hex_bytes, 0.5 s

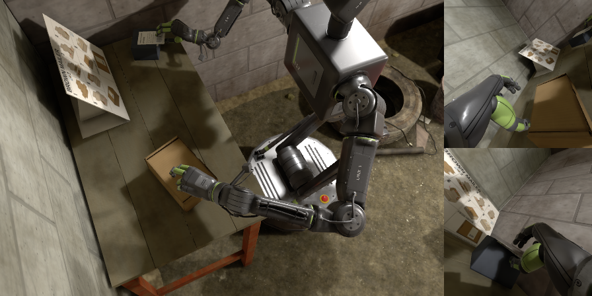R -288 1114 1177, -91 39 15, -40 -92 -1, 27, tips 15 26 124, 24 69 125, 6 68 125, -10 41 66, -22 39 60. L -135 1025 460, -47 84 26, 74 54 -41, 70, tips 15 -4 124, 24 -89 126, 6 -89 125, -10 -40 66, -22 -39 60. Base. Camera 1995, -2 87 49, 100 2 0

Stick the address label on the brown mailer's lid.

800800800800800800D658038398008007BB8018007B080180080080080080080080080080080080080044C800800800800800800800800800800800800800800800800800800
